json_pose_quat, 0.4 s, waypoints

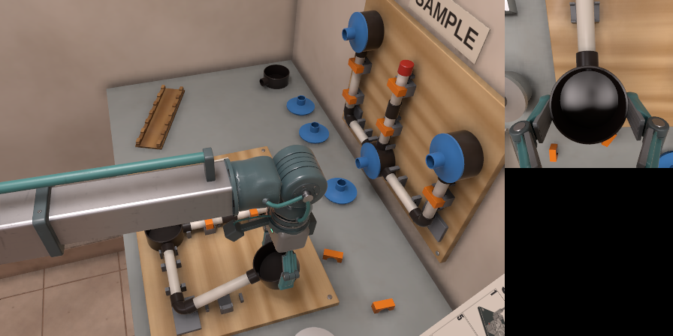R 925 -50 957, -9 -1 -100, -2 100 -1, 79. Base. Camera 751 -455 1662, 20 66 -72, 96 -28 1
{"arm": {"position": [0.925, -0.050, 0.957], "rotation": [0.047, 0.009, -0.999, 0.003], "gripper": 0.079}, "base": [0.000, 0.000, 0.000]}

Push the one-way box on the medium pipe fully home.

{"arm": {"position": [0.858, -0.052, 1.046], "rotation": [-0.226, 0.004, -0.974, 0.003], "gripper": 0.068}}
